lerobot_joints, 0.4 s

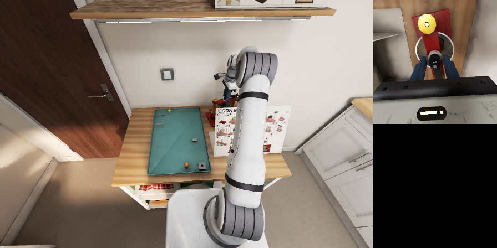R joints 12 46 71 0 62 -108, 706 -136 1068, 0 0 -100, 100 10 0, 36. Torso joints 610. Base. Head -2 50. Camera 1 147 1638, 65 -2 -76, -4 -100 0
{"j1.pos": 11.9, "j2.pos": 46.3, "j3.pos": 71.3, "j4.pos": 0.0, "j5.pos": 62.5, "j6.pos": -107.5, "grip.pos": 33, "t1.pos": 610.1, "forward.pos": 0.0, "left.pos": 0.0, "turn_left.pos": 0.0, "pan.pos": -2.1, "tilt.pos": 49.7}

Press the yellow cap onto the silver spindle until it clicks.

{"j1.pos": 10.7, "j2.pos": 44.0, "j3.pos": 69.0, "j4.pos": 0.5, "j5.pos": 67.1, "j6.pos": -102.8, "grip.pos": 36, "t1.pos": 610.1, "forward.pos": 0.0, "left.pos": 0.0, "turn_left.pos": 0.0, "pan.pos": -2.2, "tilt.pos": 49.7}
